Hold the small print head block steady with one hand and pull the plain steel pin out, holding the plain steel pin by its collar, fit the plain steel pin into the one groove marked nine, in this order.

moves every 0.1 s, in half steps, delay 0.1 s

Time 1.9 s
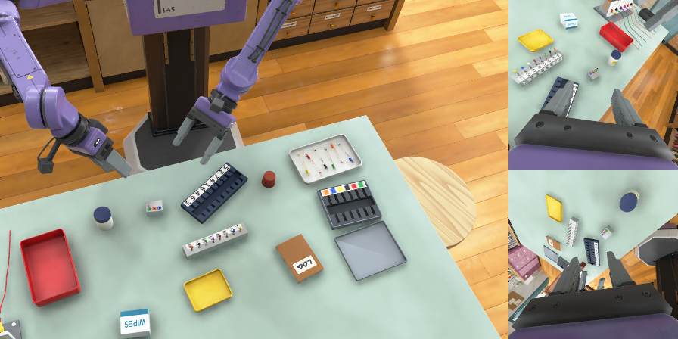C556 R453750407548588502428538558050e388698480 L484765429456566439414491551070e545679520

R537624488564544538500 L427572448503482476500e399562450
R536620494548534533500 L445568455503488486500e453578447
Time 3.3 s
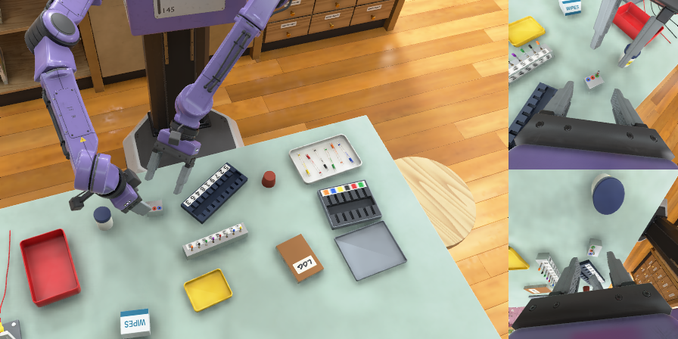C556 R460776406531592523440500580050e411710469 L472781419469571436410500544062e533697509

R496504498 L482546467500502498500e501574474
R496506496 L480552463
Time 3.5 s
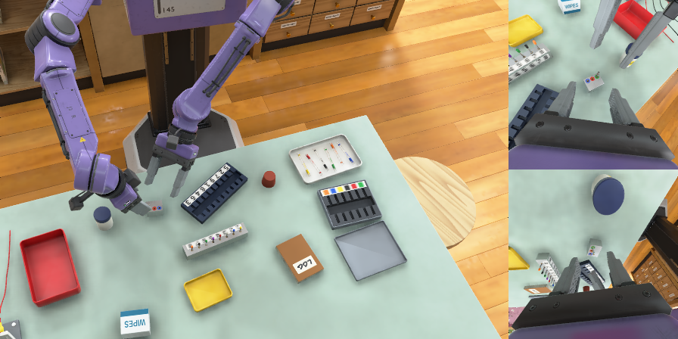C556 R460776405531592523440500580050e411710469 L470785416469571437410500544062e533702506

R494504496 L482548465
L484538471
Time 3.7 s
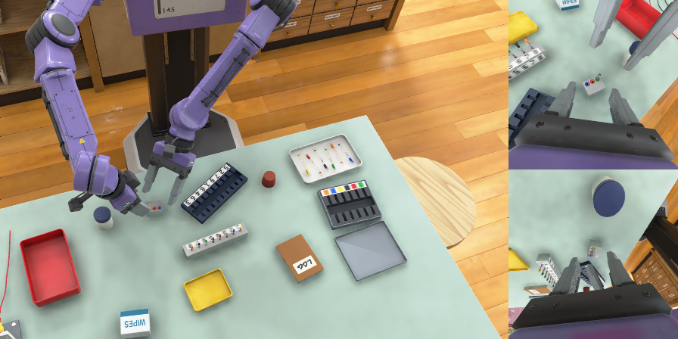C556 R460777405531592523440500580050e412711469 L469789413469571437410501544062e532709505

R496502498 L487528479
L491518485
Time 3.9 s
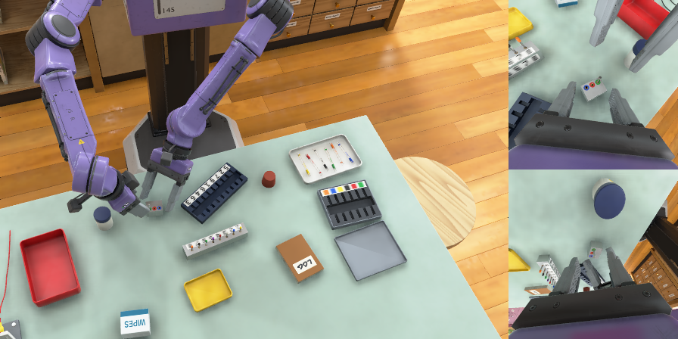C556 R459777405531592523440500580050e412711469 L467792411469571437410501544062e531713504

L495512490
R500502500
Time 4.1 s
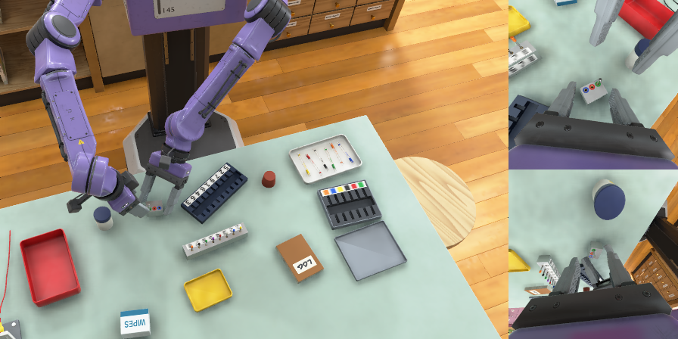C556 R459777405531592523440500580050e412711469 L467793411469571437410500544062e530715504

hold
hold
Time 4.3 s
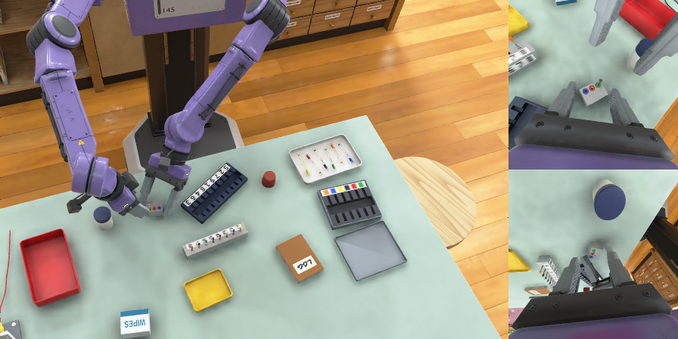C556 R459777405531592523440500580050e412711469 L467793410469571437410501544062e530715503

L500500500500500500460
L500500500500500500460
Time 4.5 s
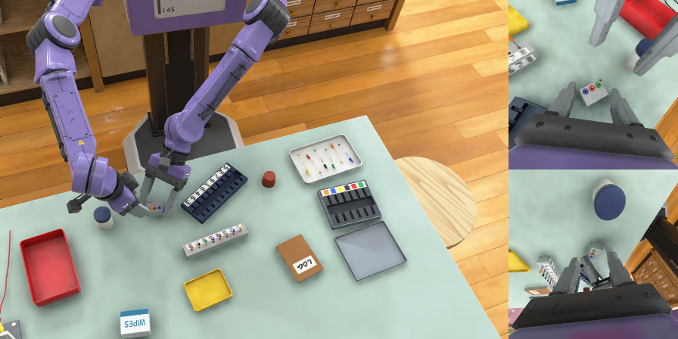C556 R459777405531592523440500580050e412711469 L467793410469571437410501544050e530715503

L500500500500500500460
L500500500500500500490
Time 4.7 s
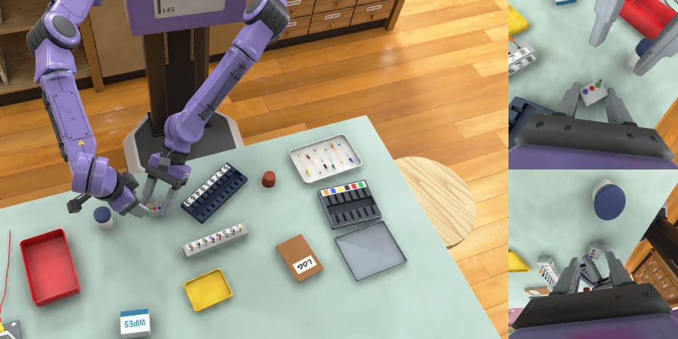C556 R459778405531592523440500580050e412711469 L467793410469571437410501544049e530715503

L500500500500500500490
L500500500500500500490
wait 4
R502506502500500500463
R504514504
R510528509
